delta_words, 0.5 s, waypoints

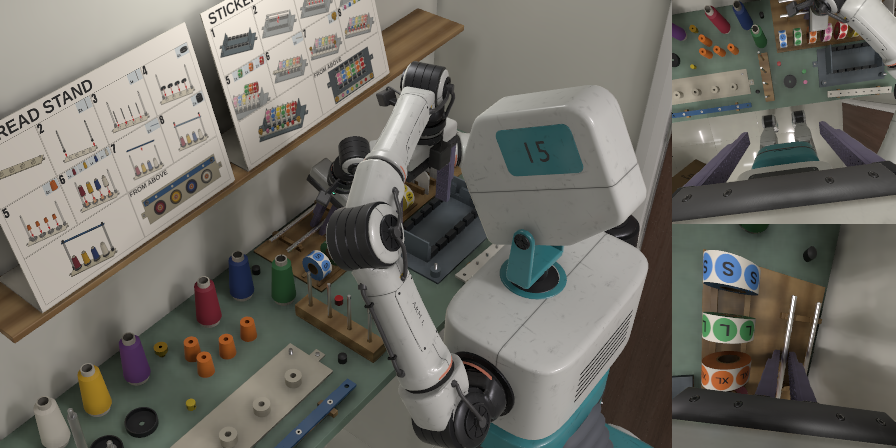R -63 1356 1547, -30 92 25, -71 -39 59, 16. L 119 1036 1207, 0 100 0, 64 0 77, 128. Base. Camera 1382, -1 66 75, 100 2 0

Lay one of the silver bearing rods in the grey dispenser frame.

R right 1 up 2 close 16 L right 0
